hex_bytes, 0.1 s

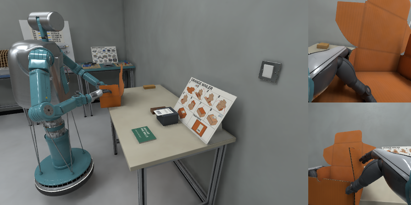R -382 478 1246, 27 48 84, 83 -56 5, 95, tips 15 -9 124, 21 100 126, 4 102 125. L -334 558 1463, 46 48 -75, -89 31 -35, 96, tips 15 37 105, 22 -89 126, 3 -73 127. Base. Camera 1366, 0 40 92, 100 -1 0

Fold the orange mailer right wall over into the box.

8127F882785A7BB79E321800800800800800800800800800800800800800800800145800800800800800800800800800800800800
